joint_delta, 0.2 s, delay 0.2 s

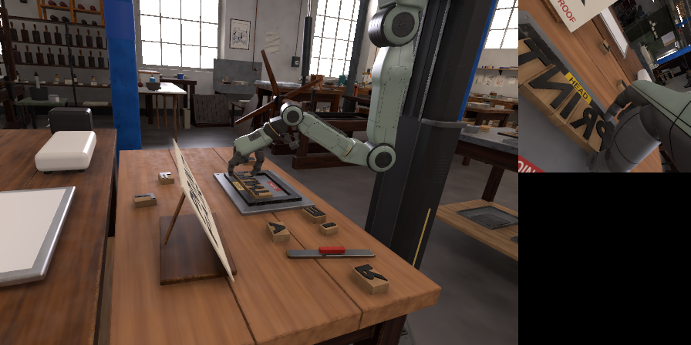R joints 11 -11 128 -4 -74 -24, 496 -103 41, 8 -34 -94, 99 10 5, 41, tips 20 15 149, 20 98 150, 8 54 75, -13 52 67. Torso joints 683. Base. Camera 737 877 403, -28 -90 -34, -96 27 8

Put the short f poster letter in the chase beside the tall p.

R500514528501458497499t500500500i500499500m500499512r500497511
